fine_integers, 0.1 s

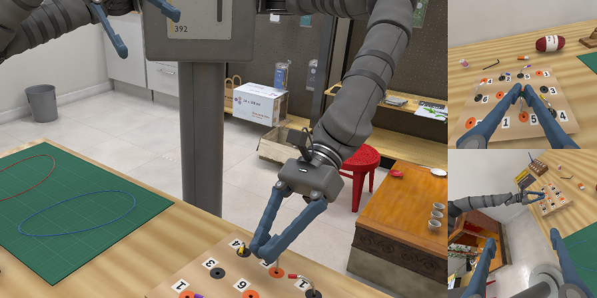R 417 -84 372, 39 70 -60, 60 -69 -41, 124. L 757 127 111, 61 -57 -54, -77 -59 -25, 5. Camera 1211 54 516, -89 2 -45, 1 100 2
41691,-8436,37195,-22652,-6102,-8273,12400,75666,12673,11060,22352,-12989,13740,498

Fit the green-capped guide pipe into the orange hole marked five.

41691,-8435,37195,-22652,-6102,-8273,12400,75468,12676,10660,22351,-12990,13739,37
